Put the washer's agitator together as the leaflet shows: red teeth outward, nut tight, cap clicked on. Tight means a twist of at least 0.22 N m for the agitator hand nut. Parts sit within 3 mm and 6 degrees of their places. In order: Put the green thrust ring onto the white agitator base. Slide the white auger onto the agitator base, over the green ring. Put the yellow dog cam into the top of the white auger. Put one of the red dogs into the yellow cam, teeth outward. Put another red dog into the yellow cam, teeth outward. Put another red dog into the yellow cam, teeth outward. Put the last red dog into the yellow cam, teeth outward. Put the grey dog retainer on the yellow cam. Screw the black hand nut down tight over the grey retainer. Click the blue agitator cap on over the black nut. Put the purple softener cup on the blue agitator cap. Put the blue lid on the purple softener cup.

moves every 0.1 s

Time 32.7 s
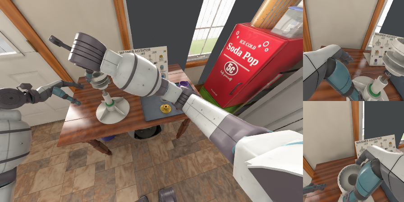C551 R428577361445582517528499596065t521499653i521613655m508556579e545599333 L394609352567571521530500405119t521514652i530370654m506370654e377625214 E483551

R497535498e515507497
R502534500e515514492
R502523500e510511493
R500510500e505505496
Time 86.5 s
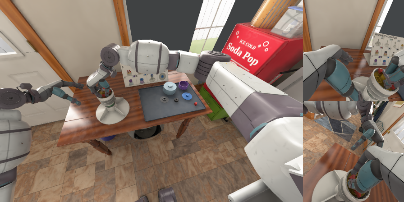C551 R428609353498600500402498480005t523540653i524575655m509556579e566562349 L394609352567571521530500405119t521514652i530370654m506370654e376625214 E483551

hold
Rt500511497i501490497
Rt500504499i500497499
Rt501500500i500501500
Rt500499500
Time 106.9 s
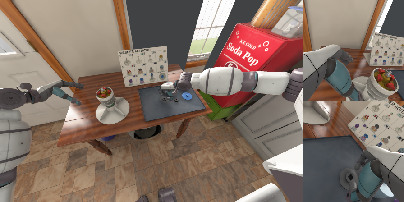C551 R528654385500600500430500572026t524526633i525590635m509555593e641558315 L394609352567571521530500405119t521514652i530370654m506370654e376625214 E483551

R498515497
R500513499
R500511500
R500507500
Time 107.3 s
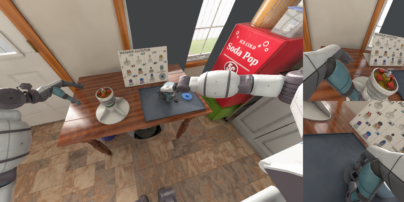C551 R527659385500600500430500572026t524526633i525589635m509555593e639561315 L394609352567571521530500405119t521514652i530370654m506370654e376625214 E483551

Ri500501500
hold
hold
Rt500504500i500497501
Rt500505500i500496501
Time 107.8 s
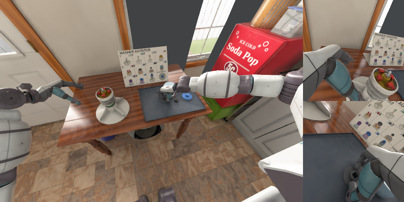C551 R527659385500600500430500572024t524527633i525588634m509555593e639561315 L394609352567571521530500405119t521514652i530370654m506370654e376625214 E483551

hold
Rt500503500i500496501
Rt500498500i500496501
Ri500496501
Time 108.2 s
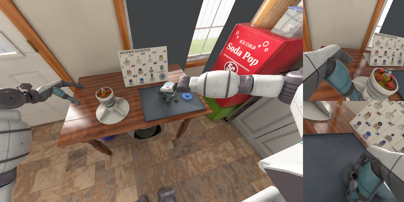C551 R527659385500600500430500572020t524529634i525585635m509555593e639561315 L394609352567571521530500405119t521514652i530370654m506370654e376625214 E483551

Ri500495500
Ri500495500
hold
Ri500496501
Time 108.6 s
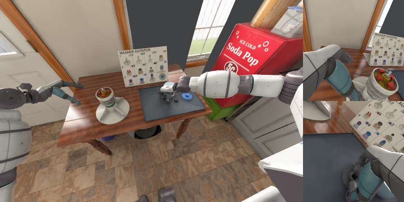C551 R527659385500600500430500572019t524527633i526579635m509555593e639561315 L394609352567571521530500405119t521514652i530370654m506370654e376625214 E483551

Ri500496501
Rt500503499i500499499m500500499
Rt500505499i500498499m500500496
Ri500498498
Rm500500496
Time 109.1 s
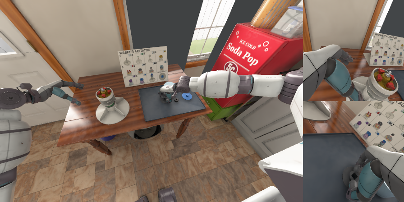C551 R527659385500600500430500572017t524530633i526579635m509555589e639561315 L394609352567571521530500405119t521514652i530370654m506370654e376625214 E483551

Rm500500496
Rm500500496
hold
Rm500500496
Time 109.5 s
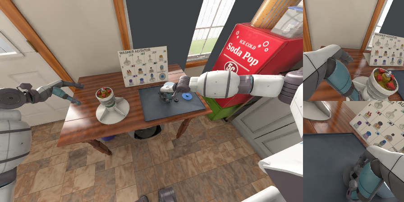C551 R527659385500600500430500572017t524530633i526580635m509555585e639561315 L394609352567571521530500405119t521514652i530370654m506370654e376625214 E483551

R499497500
R496488499m500500496e500492502
R488477498t500501499m500500496
R477469495t500499499i500497499m500501499
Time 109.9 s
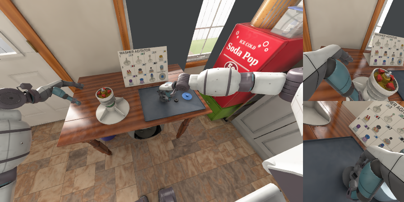C551 R524653385500600500431500572017t524530634i526580635m509555580e639559316 L394609352567571521530500405119t521514652i530370654m506370654e376625214 E483551

R466467492500501500500m500500502
R460467491i500498500m500500504
R456468490500501500500e478497520
R455470489500501500500e475497522
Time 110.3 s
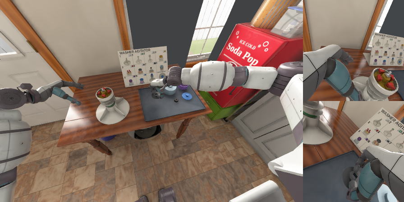C551 R506638380500600500432500573018t524529633i526579635m509555584e632558322 L394610352567571521530500405119t521514652i530370654m506370654e376625214 E483551

R455471489500501499500t500502500i500497499e472498523
R455472489500501499500e469499523
R454471490500501500500t500502499m500500499e467497523
R453473489500501500500t500502499i501496499m500500497e465497523
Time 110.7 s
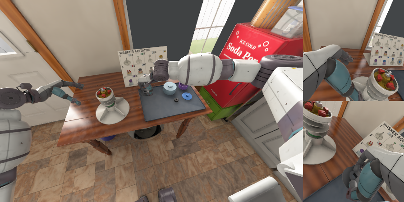C551 R487626375500600500433500574017t524530633i526579635m509555583e620557332 L394609352567571521530500405119t521514652i530370654m506370654e376625214 E483551

R453473489500501500500e462497522
R453473489500501500500t500500499i501498499m500500499e460496521
R453473489i500498499m500500502e458493521
R453475489500501500500e456493520
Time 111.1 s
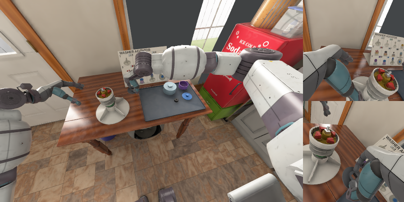C551 R467615370501600500434500575018t524529633i526579635m509555582e603555341 L394609352567571521530500405119t521514652i530370654m506370654e376625214 E483551

R453475489m500500503e455493518
R452475489501501500500e453493516
R452477489501502500500e452492514
R452477488e451491512
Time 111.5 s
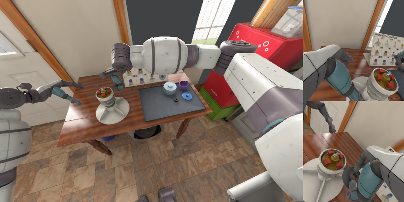C551 R446604365501600501436500577018t524529633i526579635m509555585e582552348 L394609352567571521530500405119t521514652i530370654m506370654e376625214 E483551

R452481488500501500500e451492509
R453485489e451493507
R461492491e460497504
R474503493500501500500e474504501
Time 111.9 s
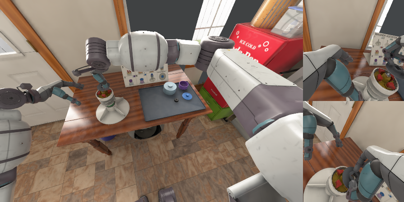C551 R428599361501600500436501577018t524529633i526579635m509555585e563549351 L394609352567571521530500405119t521514652i530370654m506370654e377625214 E483551

R487506497e487504500
R496504499501500501500
hold
hold
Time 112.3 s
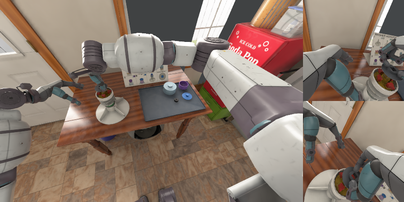C551 R426600360500600501437499577018t524529633i526579635m509555585e559550351 L394609352567571521530500405119t521514652i530370654m506370654e376625214 E483551

hold
R501509501501500501500
R502517501502499502500
R502518501
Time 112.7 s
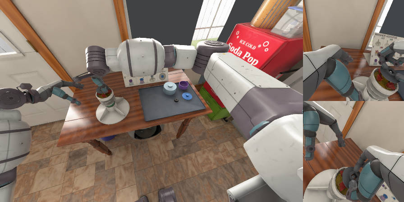C551 R426604361499600502436498577018t524529633i526579635m509555585e560553351 L394609352567571521530500405119t521514652i530370654m506370654e376625214 E483551

R500512500
R499509500
R500509499
hold
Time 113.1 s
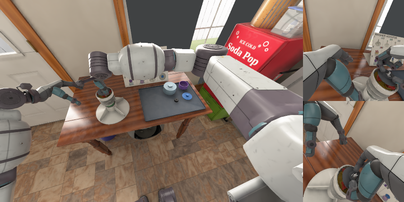C551 R426609361499600503436497577018t524529633i526579635m509555585e561556351 L394609352567571521530500405119t521514652i530370654m506370654e376625214 E483551

hold
R500501500
R500501500
hold
R500500500i500499500
R500499500t500499500i500501500
R500498500e500495501
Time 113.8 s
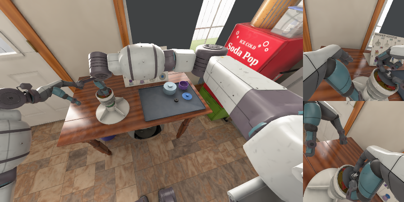C551 R426609361499600503436497577018t524529633i526580635m509555585e560556350 L394609352567571521530500405119t521514652i530370654m506370654e376625214 E483551

R500497501t500498500i500501500
R500494500i500501500
R500493500t500497500i499505500m500500502
R500494500t500495503i499509500m500499505
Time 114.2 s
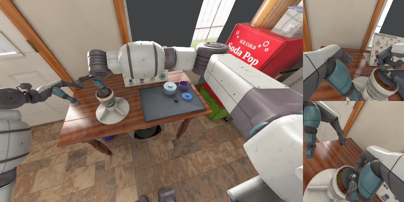C551 R426607361498600503436497577022t524526633i526582635m509555585e560554351 L394609352567571521530500405119t521514652i530370654m506370654e376625214 E483551

Rt500497501m500499506
Rt500499500m500500505
Rt500502499m500500503
R501498500t500503499m500500502
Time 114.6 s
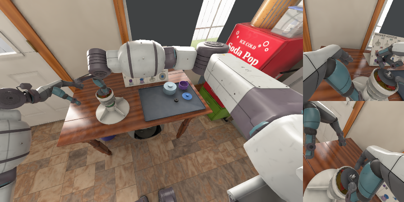C551 R426606361499600503436497577028t524523634i525590635m509554591e560554351 L394609352567571521530500405119t521514652i530370654m506370654e376625214 E483551

R504490500
R511482502500498500500
R528485506500495500500e532490499
R545496509500493500500e550494495
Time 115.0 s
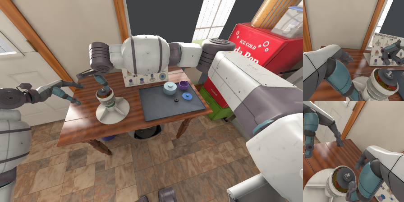C551 R432601362499600503433497575025t524526633i525590635m509554593e567551351 L394609352567571521530500405119t521514652i530370654m506370654e377625214 E483551

R554506511499492500500e558499491
R554511511499492500500e559500488
R553514511499492500500
R552514511499492499500
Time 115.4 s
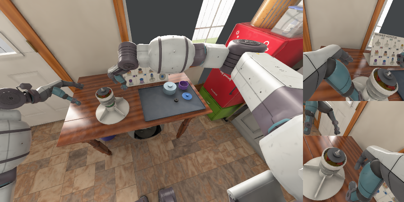C551 R455604366498600503425497566025t524526633i525590635m509554593e592551346 L394609352567571521530500405119t521514652i530370654m506370654e376625214 E483551

R552514511499492499500
R552515511499492500500e550499478
R552516511499491500500e549497476
R552516511499491500500e543496476
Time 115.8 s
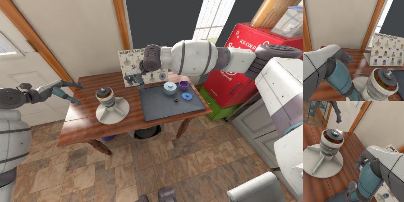C551 R474610371499600502418497558025t524526633i525590635m509554593e614551337 L394609352567571521530500405119t521514652i530370654m506370654e376625214 E483551

R551518511499492499500
R551518510499492499500
R551518510499492500500
R551518511499492500500e532497475
